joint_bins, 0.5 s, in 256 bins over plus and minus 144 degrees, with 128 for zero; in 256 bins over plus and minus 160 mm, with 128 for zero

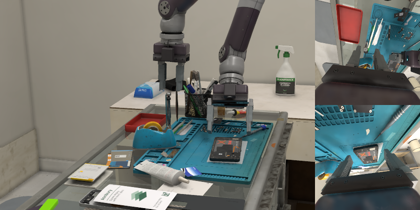R joints -19 39 56 66 75 37 -147, 400 69 41, -9 59 -80, -99 -14 0, 94. L joints -20 65 -1 62 -3 52 112, 582 13 141, 4 2 -100, -100 -1 -4, 40. Torso joints 915. Base. Camera 122 1414 486, 33 -91 -26, -94 -33 -3

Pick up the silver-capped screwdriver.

128 131 128 126 129 128 127 255 128 129 128 127 128 128 128 107 128 128 128 128
